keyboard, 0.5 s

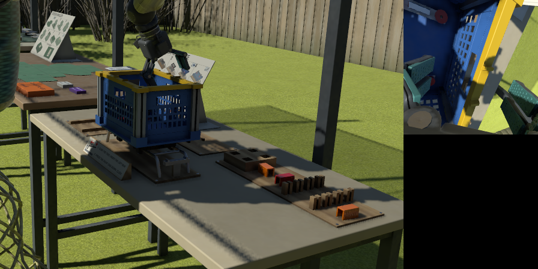R -86 307 1718, 38 89 24, 75 -45 48, 112. Base. Camera 562, 1 27 96, 100 -5 0

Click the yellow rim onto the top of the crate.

> a3 f20 s1 i10 l16 x1
